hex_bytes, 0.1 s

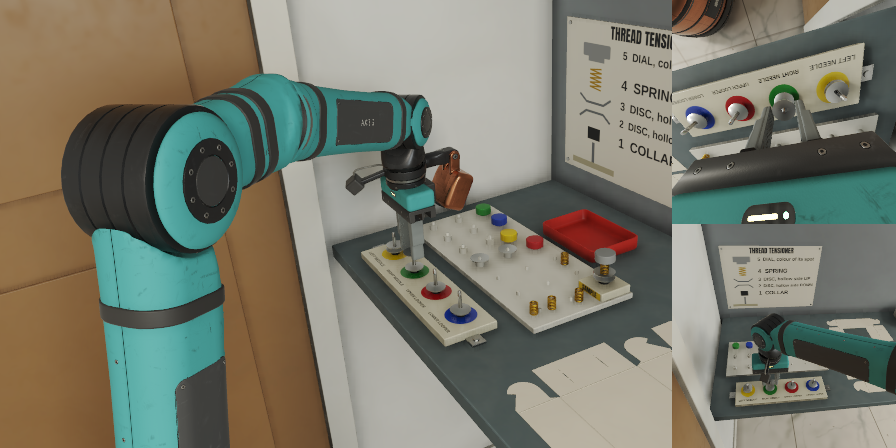R 57 538 993, 0 100 0, -34 0 94, 31. Camera 600, -6 43 90, 99 14 0

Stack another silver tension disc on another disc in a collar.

7F9805801800800800C58
